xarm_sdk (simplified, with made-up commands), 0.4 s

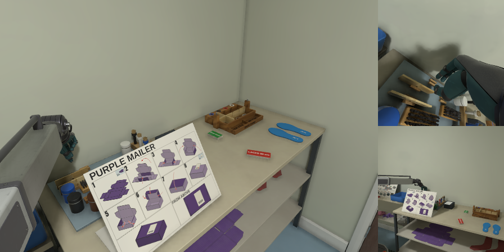R 842 -400 130, -1 -20 -98, 99 -17 2, 16, tips 15 32 122, 23 63 123, 6 64 123, -9 31 78, -18 32 70. Base. Camera -71 -193 675, 65 -61 -46, -69 -72 -2
arm.set_servo_cartesian([841.8, -399.9, 129.8, 178.7, 11.4, 80.2])
arm.set_gripper_position(150)
arm.move_thumb(15.1, 32.4, 121.5)
arm.move_index(23.5, 63.3, 122.9)
arm.move_middle(6.1, 64.3, 122.7)
arm.move_ring(-8.5, 31.1, 77.8)
arm.move_little(-17.9, 32.5, 69.7)
base.move(0.0, 0.0, 0.0)

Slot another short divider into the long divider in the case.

arm.set_servo_cartesian([844.1, -415.8, 91.8, 180.3, 11.8, 88.7])
arm.set_gripper_position(154)
arm.move_thumb(14.7, 31.9, 122.5)
arm.move_index(23.9, 63.5, 122.9)
arm.move_middle(6.0, 63.7, 122.7)
arm.move_ring(-9.0, 31.1, 78.2)
arm.move_little(-17.9, 32.5, 70.8)
base.move(-0.3, -0.1, 0.0)
